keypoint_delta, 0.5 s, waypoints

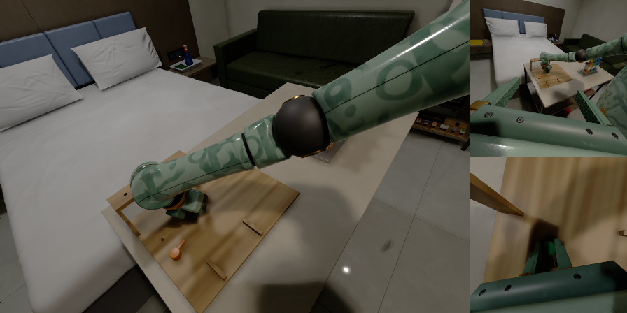R -162 482 343, 14 91 39, 94 0 -34, 24. L -18 85 -228, -25 35 90, 97 6 25, 110. Base. Camera 509, -8 67 74, 99 12 0

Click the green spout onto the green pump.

R536418521509500496490500503 L500499500 B500500500
